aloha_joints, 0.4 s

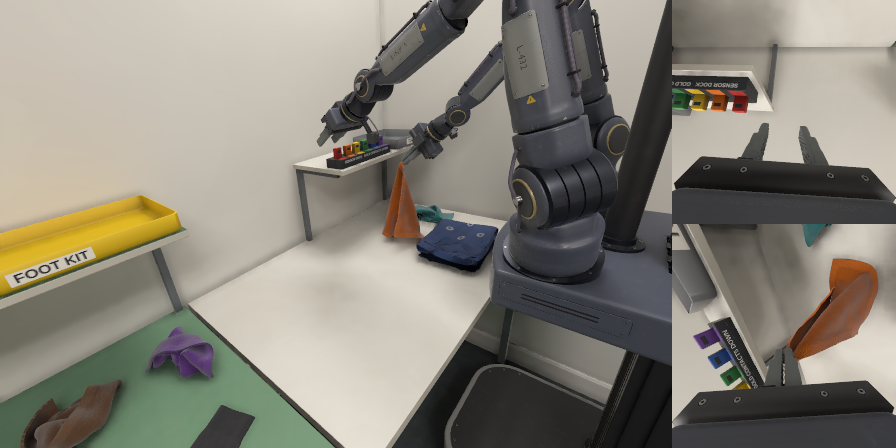R joints -57 35 -53 119 -20 -6 -46, 541 -133 314, 73 5 -68, -67 23 -70, 2. L joints -45 25 -42 100 -6 7 2, 619 153 430, 81 -10 -57, 13 99 0, 43. Torso joints 551. Base. Camera -5 784 563, 65 -65 -41, -73 -67 -9
[-0.778, 0.438, -0.725, 1.753, -0.098, 0.126, 0.028, 0.39, -0.987, 0.609, -0.925, 2.072, -0.345, -0.101, -0.801, 0.02, 0.551, 0.000, 0.000, 0.000]

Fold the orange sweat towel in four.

[-0.778, 0.438, -0.725, 1.753, -0.098, 0.126, 0.028, 0.39, -1.209, 0.472, -1.069, 1.974, -0.399, 0.214, -0.857, 0.04, 0.551, 0.000, 0.000, 0.000]
